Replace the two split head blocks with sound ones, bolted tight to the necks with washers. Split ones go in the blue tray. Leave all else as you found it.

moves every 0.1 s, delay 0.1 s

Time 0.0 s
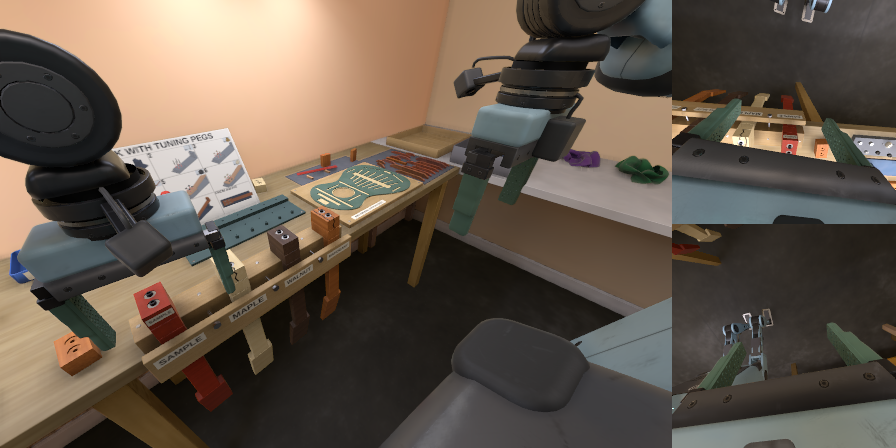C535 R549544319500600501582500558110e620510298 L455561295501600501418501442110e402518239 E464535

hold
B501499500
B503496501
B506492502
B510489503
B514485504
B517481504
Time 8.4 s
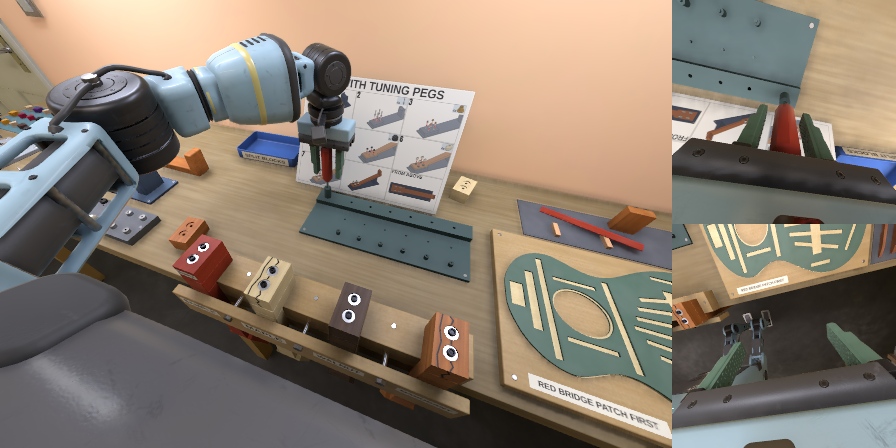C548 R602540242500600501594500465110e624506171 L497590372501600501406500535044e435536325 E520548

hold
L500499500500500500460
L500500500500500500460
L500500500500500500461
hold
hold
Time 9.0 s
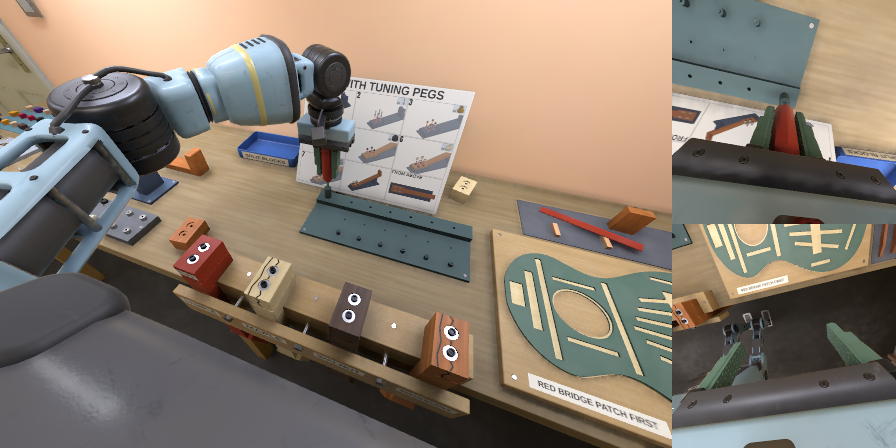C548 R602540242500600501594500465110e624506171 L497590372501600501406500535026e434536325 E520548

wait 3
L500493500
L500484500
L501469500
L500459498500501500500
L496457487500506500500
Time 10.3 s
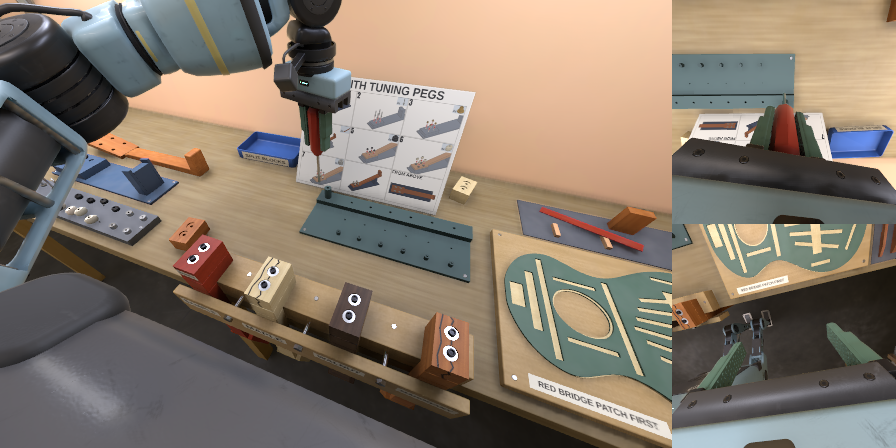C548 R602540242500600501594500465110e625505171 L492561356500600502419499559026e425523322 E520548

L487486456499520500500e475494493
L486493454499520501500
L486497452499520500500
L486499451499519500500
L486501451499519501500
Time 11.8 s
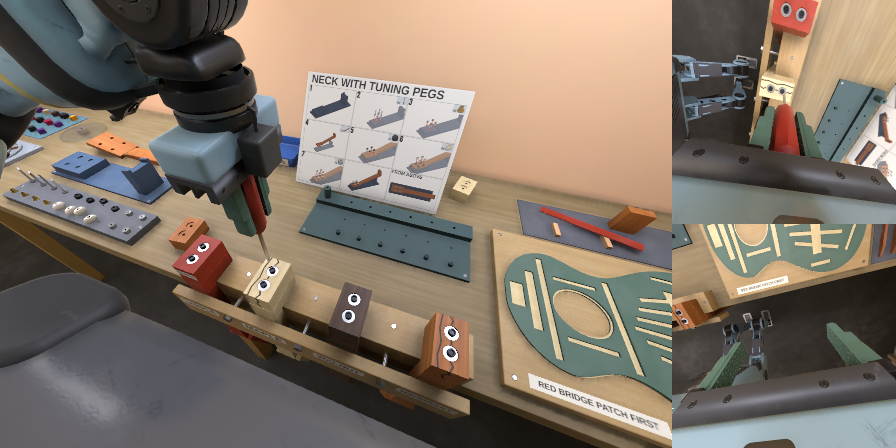C548 R602540242500600501594500465110e624505171 L476556303500600500543500590026e403524315 E520548

L500501500500555500500e503510504
L500501500499555500500
L500500500499555500500
L500501500500555500500
L500501500500554500500e505509503
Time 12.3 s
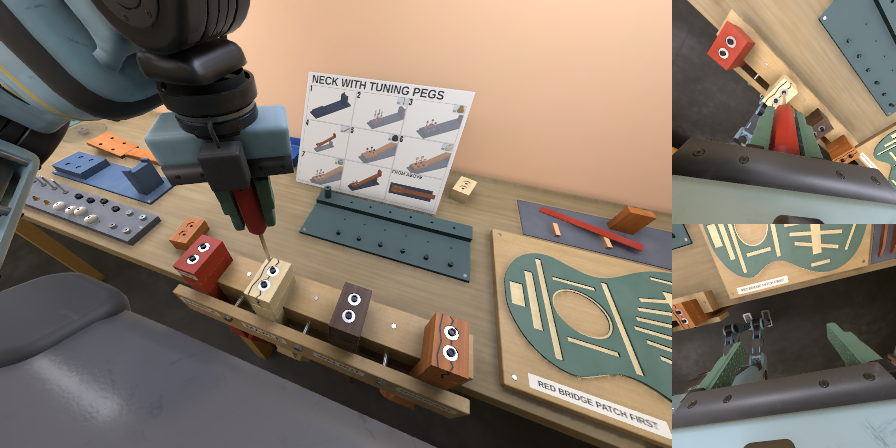C548 R602540242500600501594500465110e624506171 L476557303500600500600500509026e406531318 E520548

L500501500499554501500e499499500
L500500500499553500500
L500500500500552500500e499500500
L500502500499552500500e499498499
L500500500499553500500
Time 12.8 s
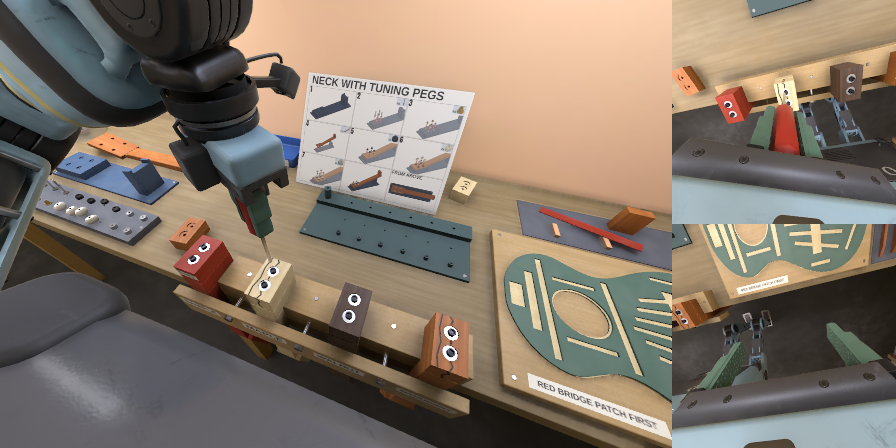C548 R602540242500600501594500465110e625506171 L476558303500600500562501421026e407533319 E520548

L500500500499553500500
L500502500500537500500
L500500500500515500500
hold
hold
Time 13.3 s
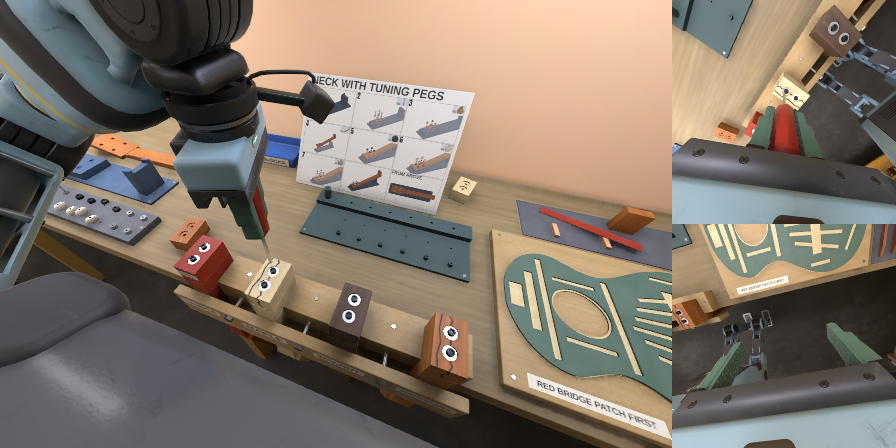C548 R602541242500600501594500465110e625506171 L476559303500600500503500400026e408537320 E520548

L500503499e497497499
L501507498500500500500e495495498
L501507497e496495498
L500506497e494494497
L500508498e495498498
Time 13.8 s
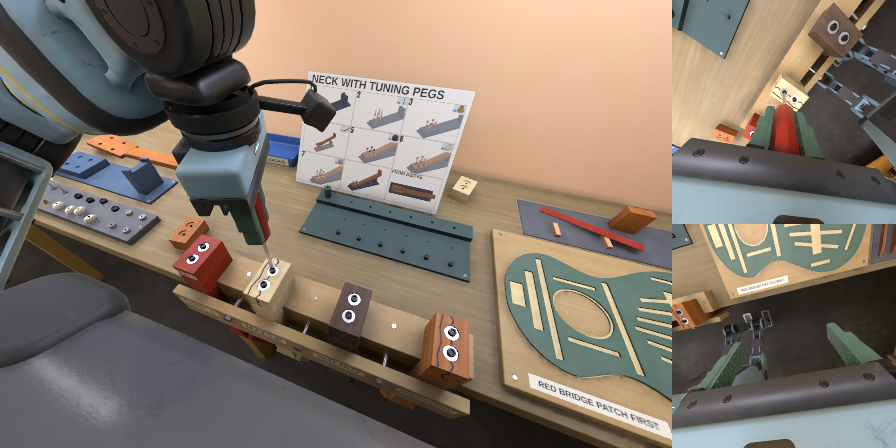C548 R602540242500600501594500465110e624505171 L477560302500600500503500400026e407534319 E520548

L500507500500496500500e493494497
L500505500500477500500e493489496
L500504499500457500500e494490497
L500502499500447500500e495490496
L500502499500445500500
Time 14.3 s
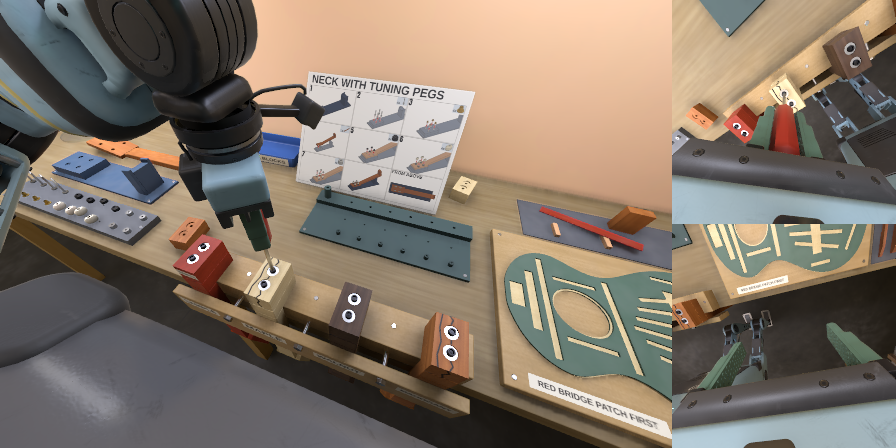C548 R602540242500600501594500465110e625506171 L477563302500600501544501410026e404530317 E520548

L500502499500444500500
L500502499500449500500e496492497
L500502499499467500500
L500502499499488500500
hold
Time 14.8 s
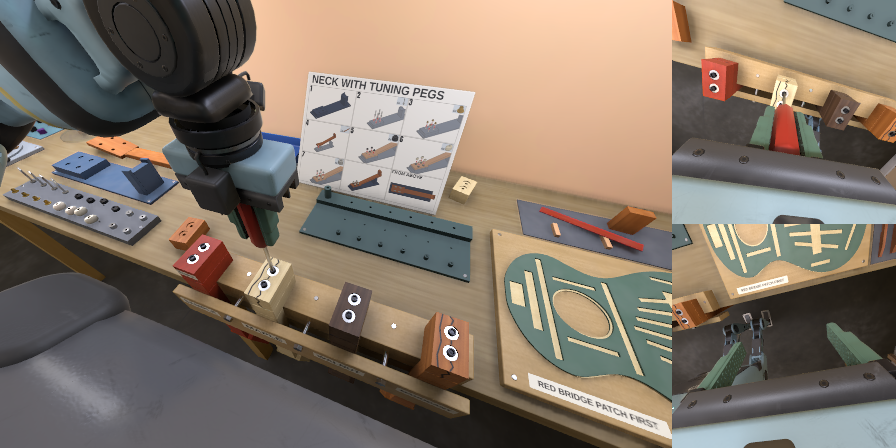C548 R602540242500600501594500465110e624506171 L477563302500600501595500470026e402525315 E520548

hold
L500501500499479500500
L500501500500457500500e499492497
L501501500500448500500
L501501500500447500500
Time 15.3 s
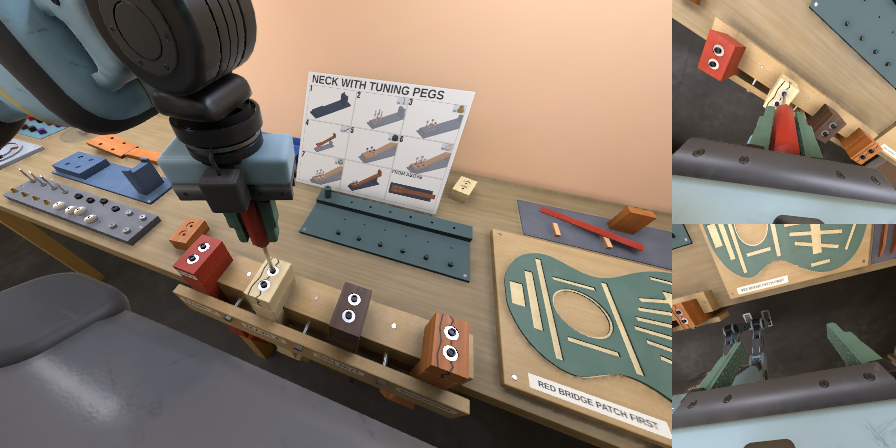C548 R602540242500600501594500465110e624506171 L477563302500600501599500511026e402524315 E520548

L501501500500447500500e498490496
L500501500500447500500
L500501500500448500500
L501501500500448500500e498490496
L501501500500447500500
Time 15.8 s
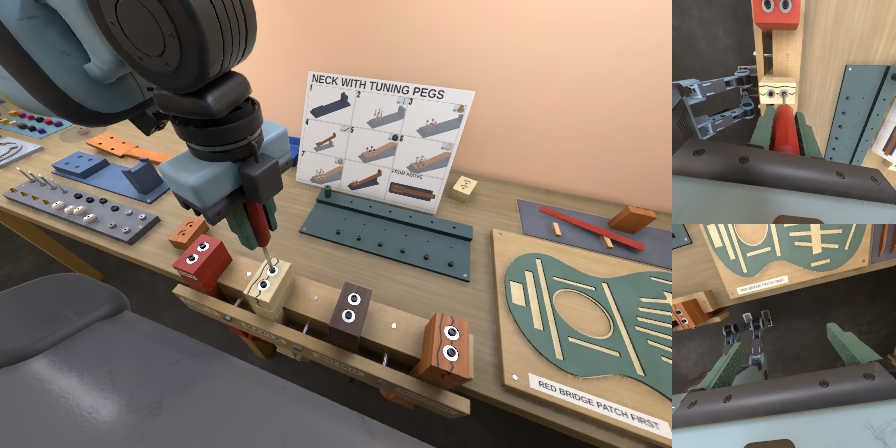C548 R602540242500600501594500465110e624505171 L477562302500600500546500589026e401519313 E520548

L501501500501447500500
L500501500500447500500e498491495
L500501500500447499500
L500501500500447499500
L500501500500447500500e500490495
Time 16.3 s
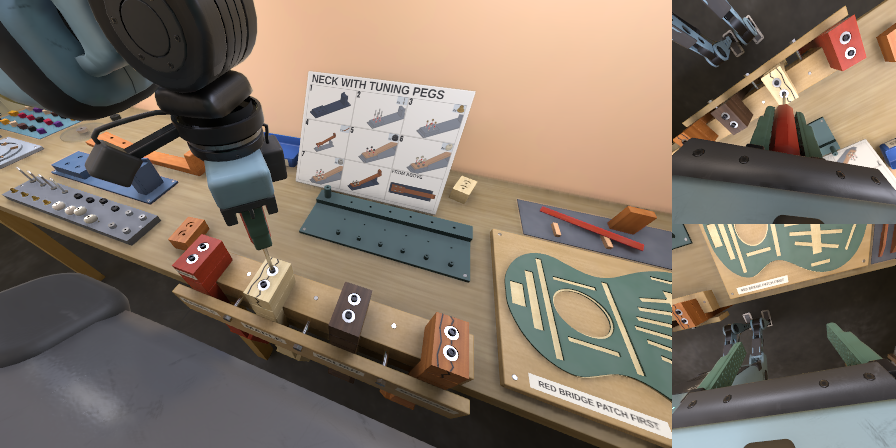C548 R602540242500600501594500465110e624506171 L477562302500600500450500587026e400513310 E520548

L500501500500448500500
L500501500501448500500
L500501500501447500500
L500501500500447500500e500498499
L500501500500447500500
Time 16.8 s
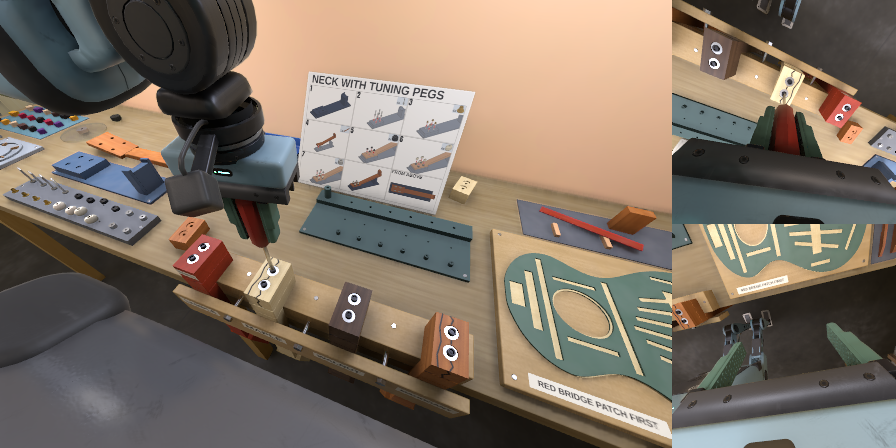C548 R602540242500600501594500465110e624506171 L477562302500600500400500506026e400509308 E520548

L500501500500447500500e499503501
L500501499501447500500
L500500499501452500500
L500498499500474500500
L500495500499501500500
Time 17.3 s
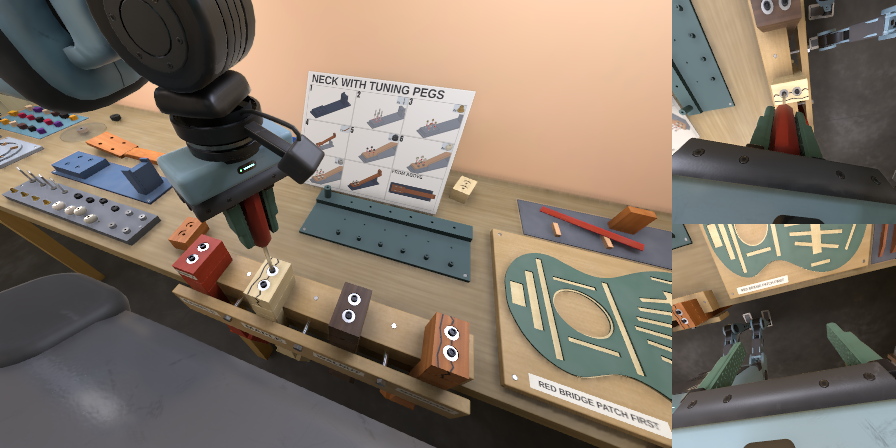C548 R602540242500600501594500465110e624505171 L476562302500600500434500425026e399508307 E520548

L500495500499527500500
L500498500499545500500e500507504
L500499500500552500500
L501499501500553500500
L501500500499554500500e501510506
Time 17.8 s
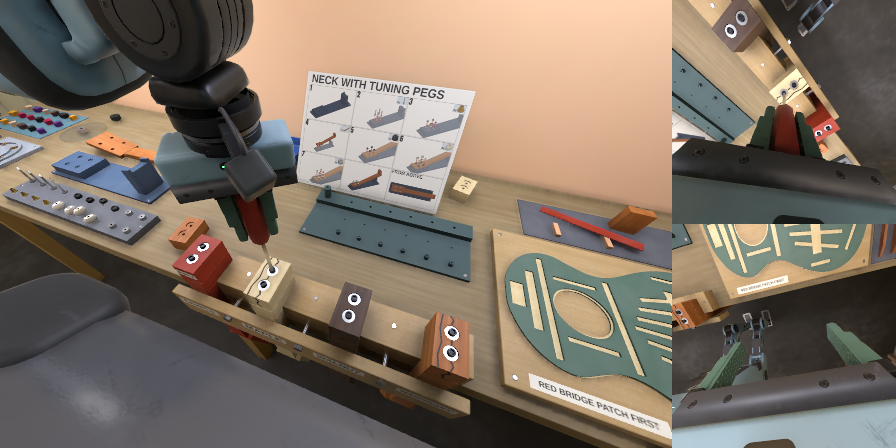C548 R602540242500600501594500465110e624505171 L477560302500600500402500481026e400510308 E520548

L500500500499554500500
L500500500500554500500e501507504
L500500500499554500500e501504502
L500500500499554500500
L500500499500554500500
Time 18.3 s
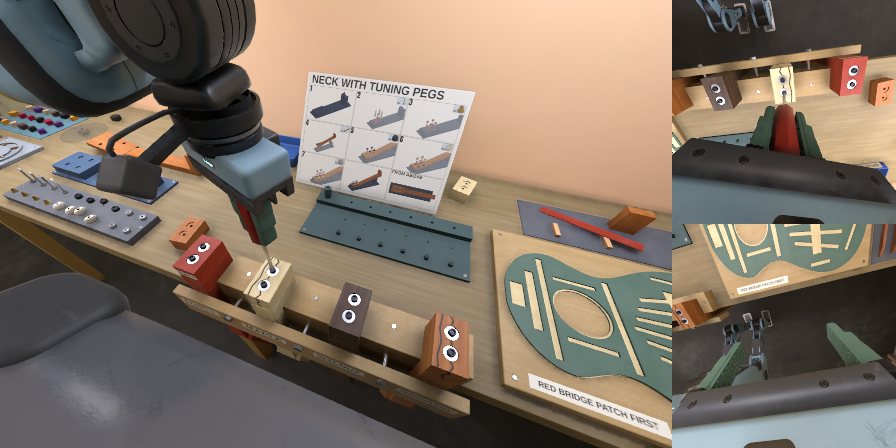C548 R602540242500600501594500465110e624505171 L477561302500600500432500573026e400515311 E520548

L500500499500553500500e504507504
L500500500499554500500
L500500500499554500500
L500500500500553500500e503509504
L500500499500554500500
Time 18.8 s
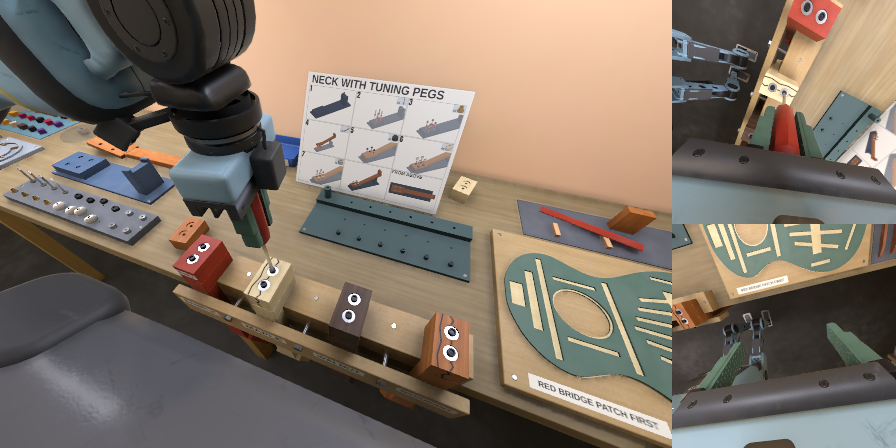C548 R602540242500600501594500465110e624506171 L477561302500600500525500597026e401520314 E520548

L500500499500554500500
L500500500500554501500e504507504
L500500500499554501500
L500500500499553500500
L499500500499554500500e502510503
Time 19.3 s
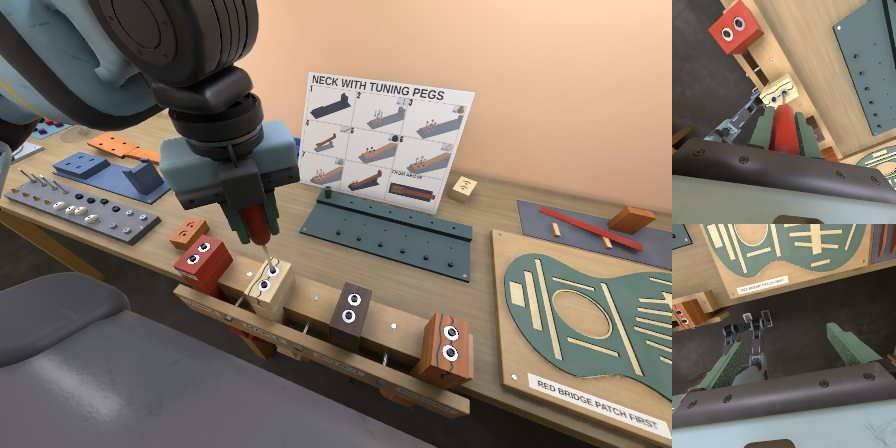C548 R602540242500600501594500465110e624506171 L477561301500600500595500531026e403525316 E520548

L499499500500554500500
L500499500500554500500
L500500501499554500500e503509503
L500501501499554500500
L499500500499553500500e501504501
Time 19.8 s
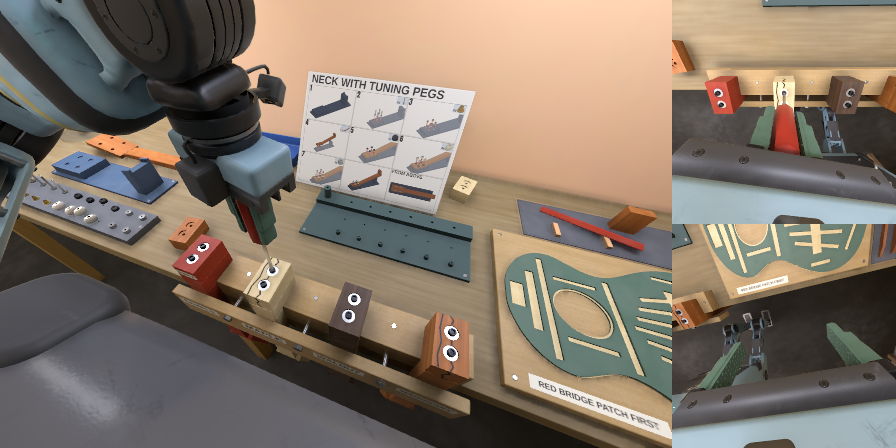C548 R602540242500600501594500465110e624505171 L476561302500600500577500436026e405530317 E520548

L499500500500550500500e499499499
L500501500500532500500e498494498
L501502500500512500500
L500504500
L500503500
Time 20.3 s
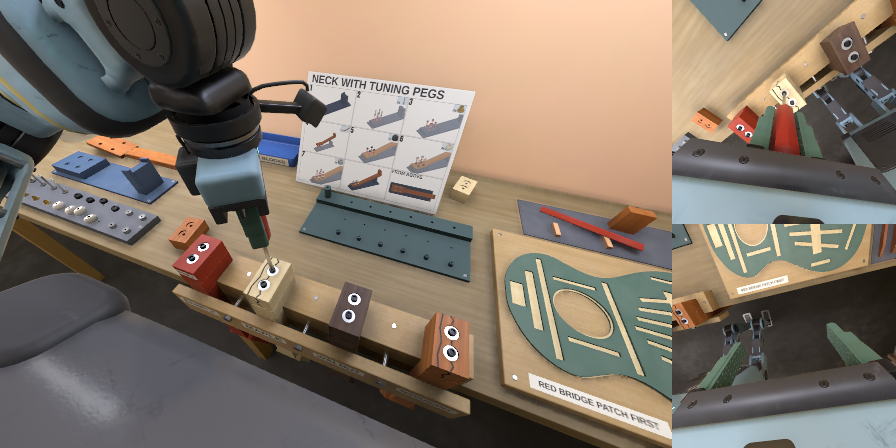C548 R602540242500600501594500465110e624505171 L476561302500600500529500404026e405531317 E520548

hold
L500501500
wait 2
Re500499500 L500501500500477500500e494485495
L500501500500455500500e491478492
L500501500501446500500
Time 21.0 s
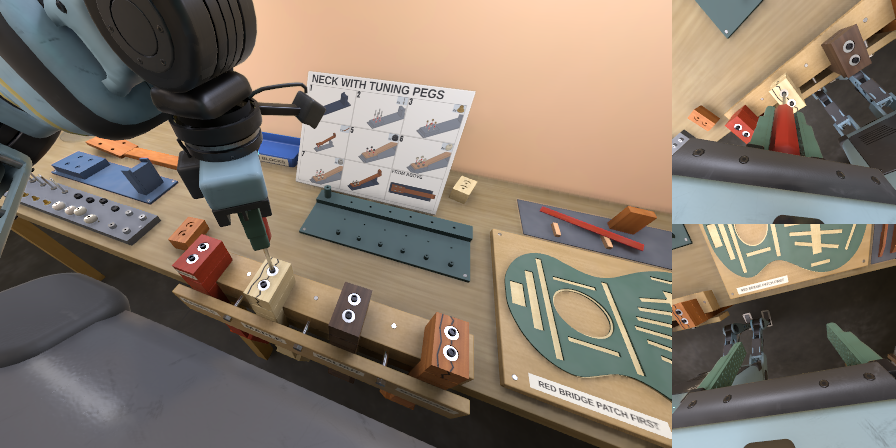C548 R602540242500600501594500465110e624505171 L476562302500600500541500409026e404529317 E520548

L500501499501445500500
L500501500500445500500e497491496
L500501500500445500500
L501501499500445500500e498489496
L501501499501445500500
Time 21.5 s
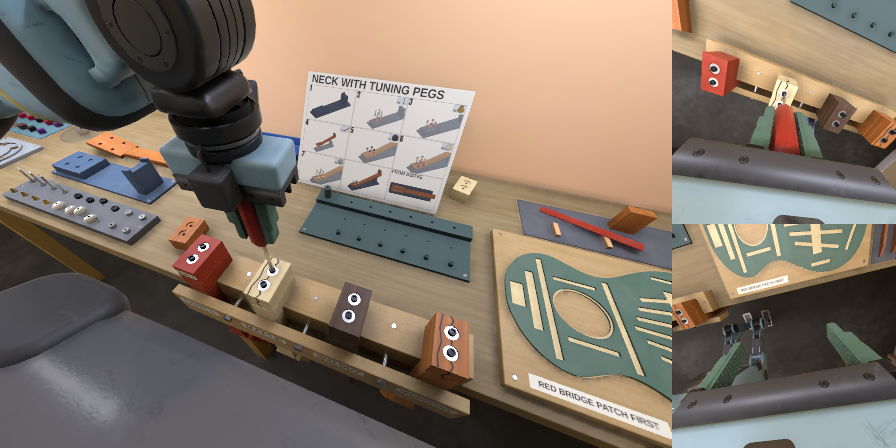C548 R602540242500600501594500465110e624505171 L477562302500600500599500487026e401522314 E520548

L501501500500446500500
L501501500500446500500e498491496
L501501500500445500500
L501501500500445499500
L500501500500446499500
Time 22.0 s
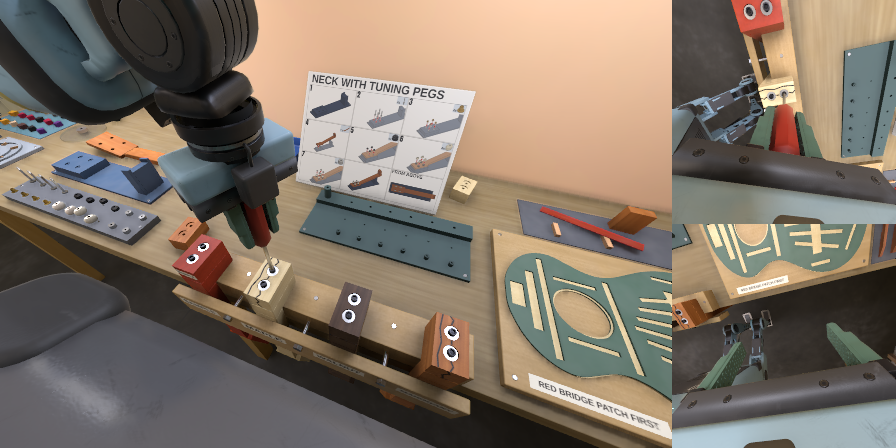C548 R602540242500600501594500465110e624505171 L477562302499600500563500578026e401517312 E520548

L501501500500448499500
L501501500500447500500
L501501500500446500500e500489495
L500501500501445500500
L500501500501446499500
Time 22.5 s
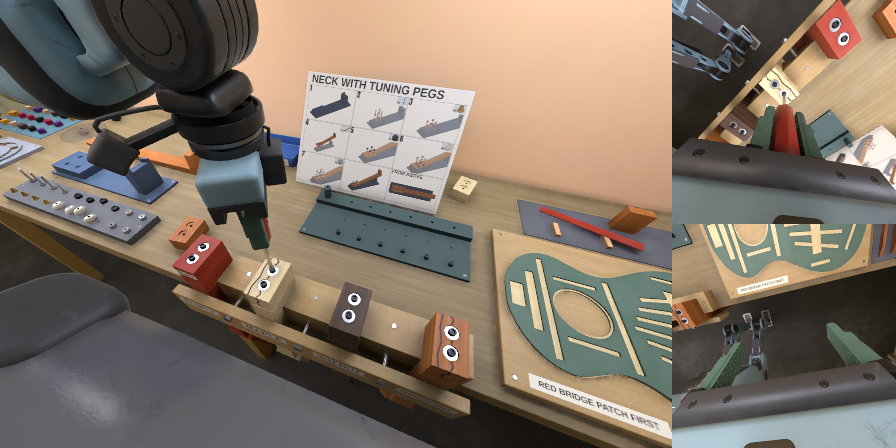C548 R602540242500600501594500465110e624505171 L477562302499600500468500595026e400513310 E520548

L500501500500446499500e498491494
L500501500500445500500
L501501500500445500500
L500501500501445500500e499489493
L500501500501447499500
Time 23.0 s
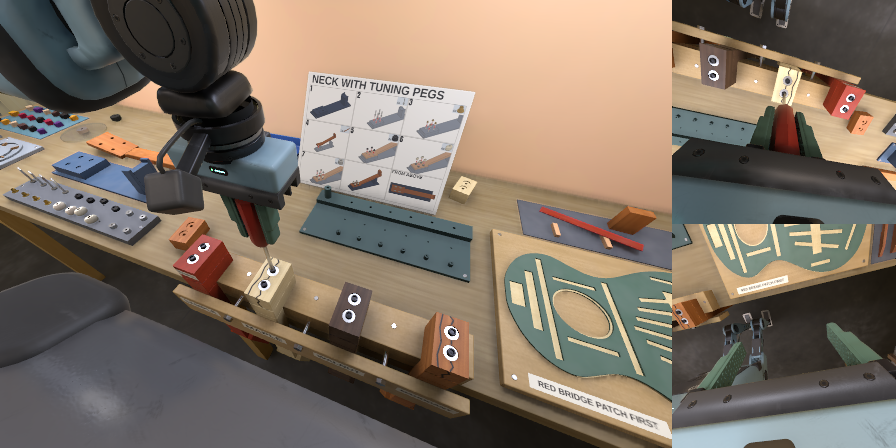C548 R602540242500600501594500465110e624506171 L477562302499600500402499522026e400508307 E520548

L500501499501448499500
L500501500500448500500e499501501
L500501500500448500500
L500498500500467500500
L500495499500493499500
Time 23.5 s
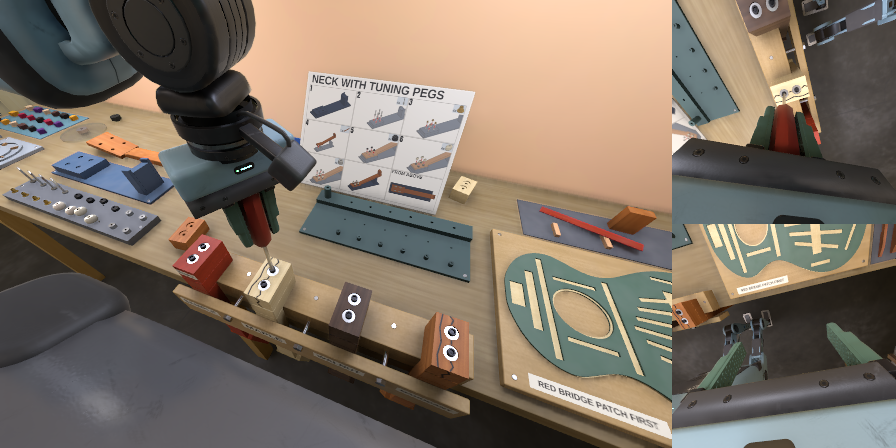C548 R602540242500600501594500465110e624505171 L477562302500600500428500431026e399504305 E520548

L500495500500520499500e499502500
L500498500499541500500e500505503
L501499500499551500500
L501499501499553500500
L500500501500553500500e501510506
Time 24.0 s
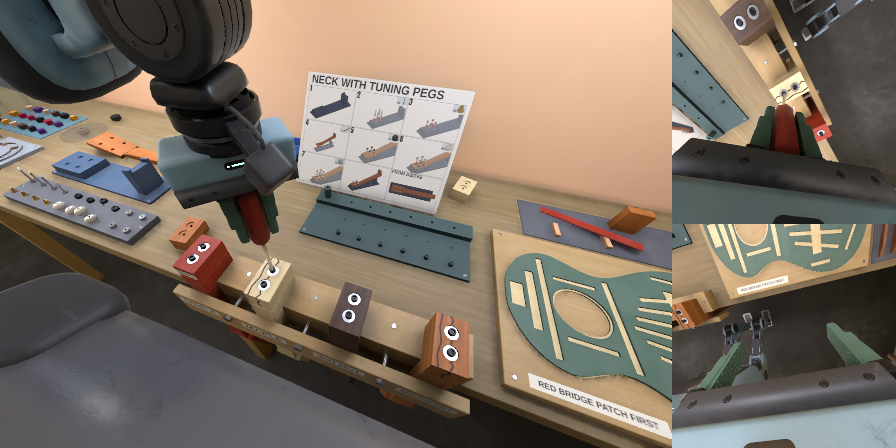C548 R602540242500600501594500465110e624505171 L477561302500600500406500466026e399506306 E520548

L500500500500553500500
L500500499500554500500
L501500500499554500500e501510506
L501500500499553500500
L500500500500554500500
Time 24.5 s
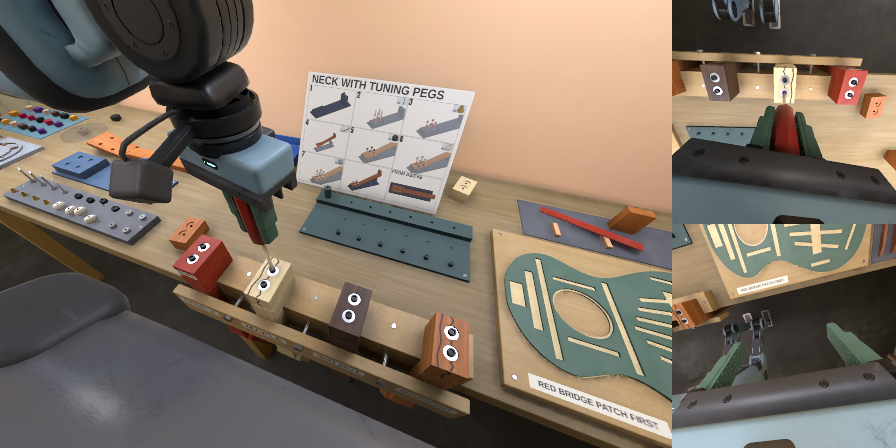C548 R602540242500600501594500465110e624505171 L477561302500600500421500561026e400512310 E520548

L500500499500554500500e503509505
L500500499500554500500
L500500500500554501500e503508505
L500500500500553501500
L500499500499554500500e502509504
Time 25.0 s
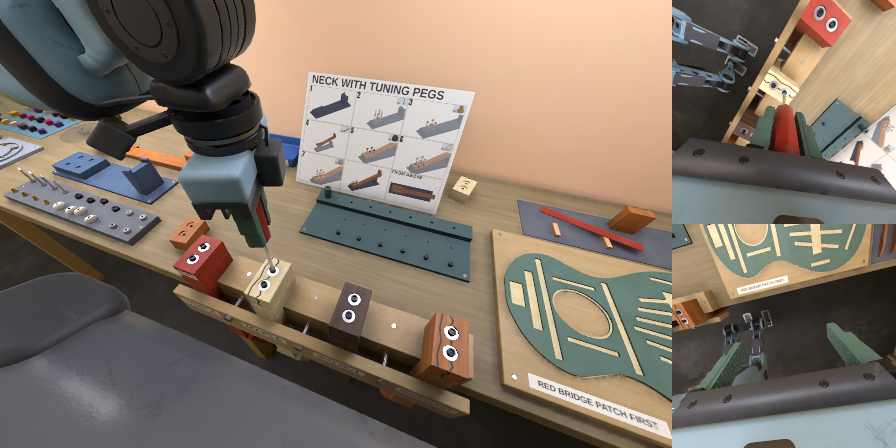C548 R602540242500600501594500465110e624506171 L477561302500600500509500600026e401518312 E520548

L500500499499554500500
L499500500500553500500e502508503
L499500500500553500500
L499500500499554500500
L500500500499554500500e504510504
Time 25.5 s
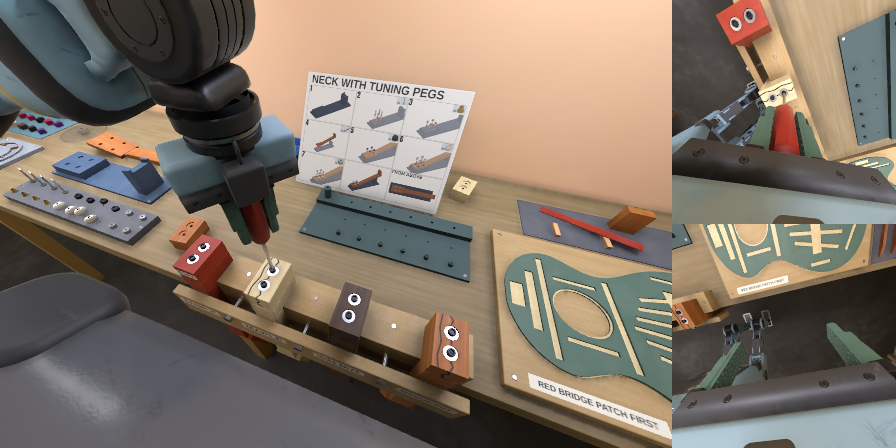C548 R602540242500600501594500465110e624506171 L477561302500600500589500546026e402523315 E520548

L500500500500553500500
L500499500500554500500e503508503
L499500500499554501500
L500500500499553501500e502509504
L500500501500553500500
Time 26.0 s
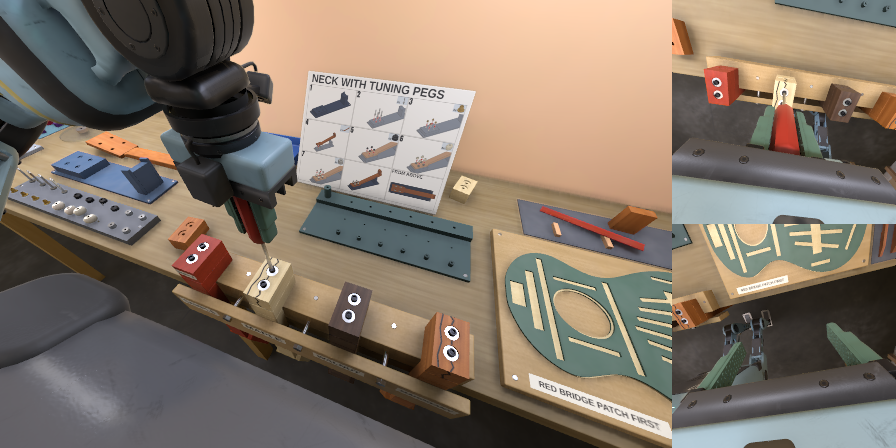C548 R602540242500600501594500465110e624505171 L476560301500600500586500449026e404528317 E520548

L500500501500554500500
L500501500499538500500e500504501
L500503500499516500500
L500503500e496495498
L500504499e496495498
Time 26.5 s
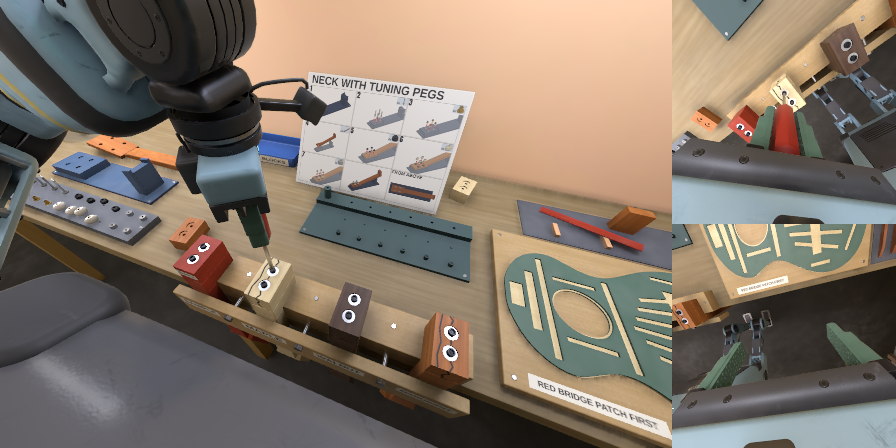C548 R602540242500600501594500465110e624506171 L477561302500600500529500404026e405532318 E520548

Le497497499
L500501500500501500500
hold
L500501500500500500500
L500501500500499500500
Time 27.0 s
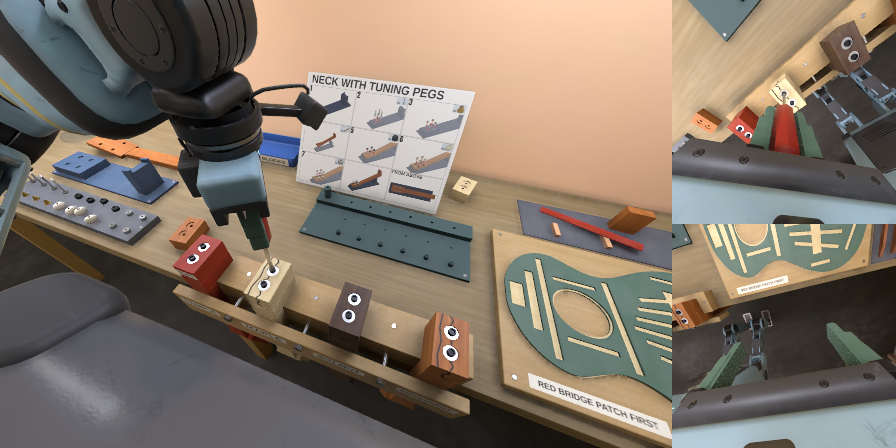C548 R602540242500600501594500465110e624506171 L476562302500600500528500404026e404530317 E520548

L500501500500483500500
L500501500500461500500e498492497
L500501500501449500500
L500501500501446500500
L500501500500445500500e497490496
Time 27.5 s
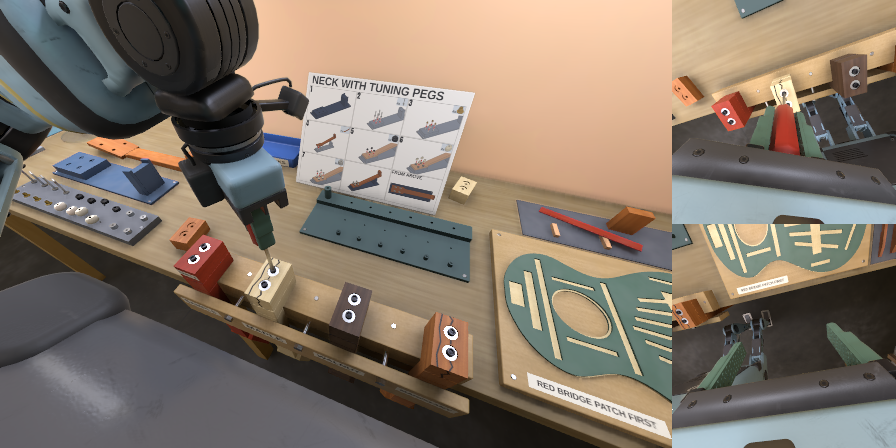C548 R602541242500600501594500465110e625506171 L477563302500600500569500428026e403528317 E520548

L500501500500445500500
L501501499501445500500
L501501499501446500500e498489496
L501501500500446500500
L501501500500445499500
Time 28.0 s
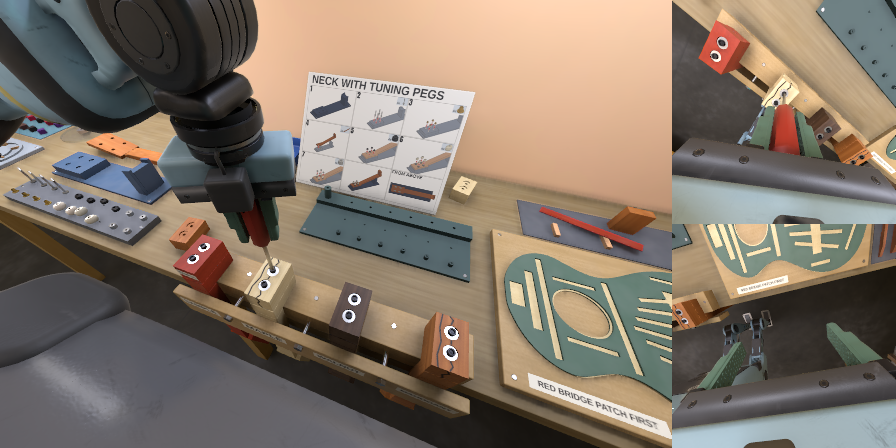C548 R602540242500600501594500465110e624506171 L477562302500600501598500521026e402522314 E520548

L501501500500445499500e497490495
L501501500500445500500
L501501500500446500500
L501501500501446499500e497490495
L500501500501445499500
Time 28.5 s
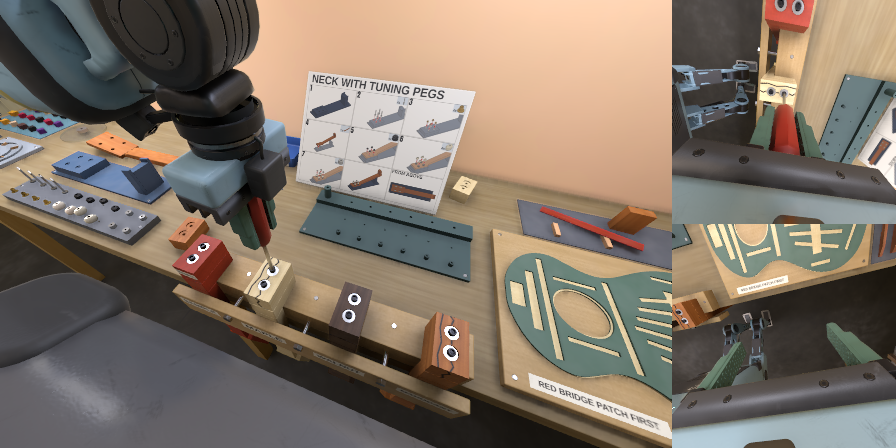C548 R602540242500600501594500465110e624505171 L477562302499600500533500594026e401517312 E520548

L501501500500445499500
L501501500500446499500e498490494
L501501500500446500500
L500501500500445499500
L500501500500445499500e498490494
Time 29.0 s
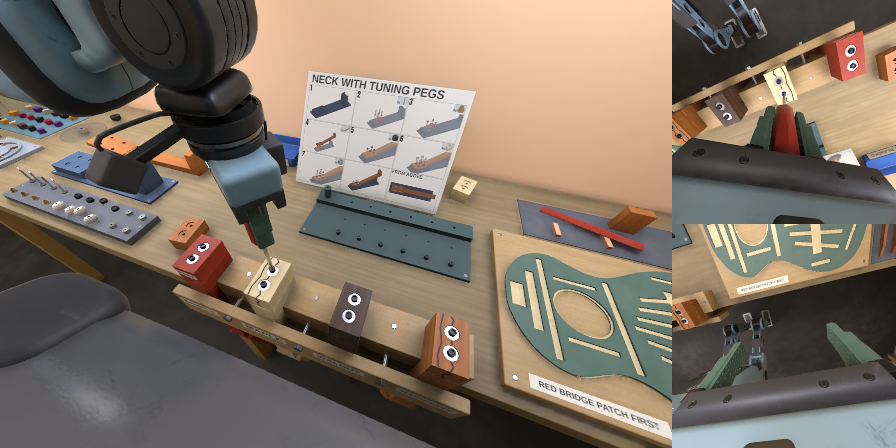C548 R602540242500600501594500465110e624505171 L477562302499600500436499577026e400511309 E520548

L500501500500445499500
L500501500501445500500
L500501500501446500500e500489493
L500501500500447500500
L500501500500448500500e499498498
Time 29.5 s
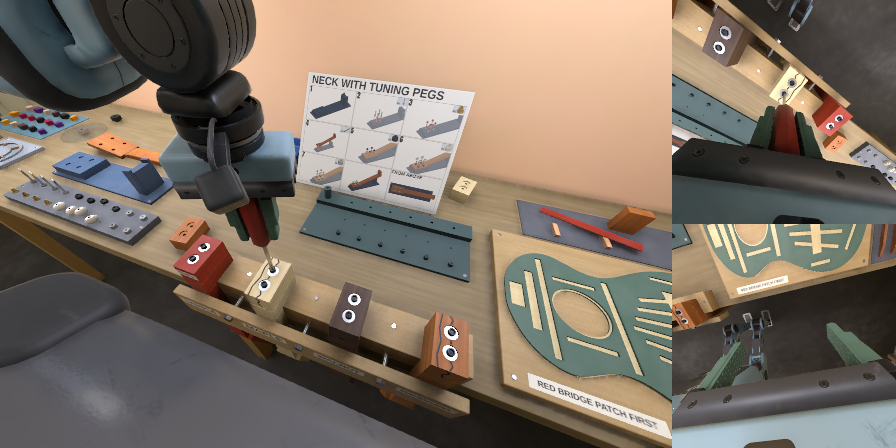C548 R602540242500600501594500465110e624506171 L477562302500600500401500485026e399506306 E520548

L500501499501448500500
L500499499500462500500
L500496499500488499500e499493495
L500495500500515499500e499498498
L501496500499538500500e500505504
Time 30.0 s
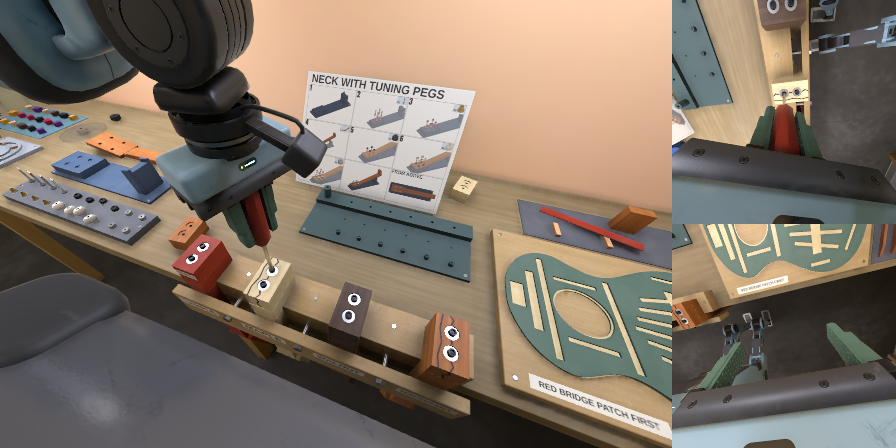C548 R602540242500600501594500465110e624505171 L476561302500600500434500425026e399503304 E520548

L500499500499550500500e501511507
L500500501500553500500
L500500501500554500500
L501500500499554500500e502509506
L501500500499553500500
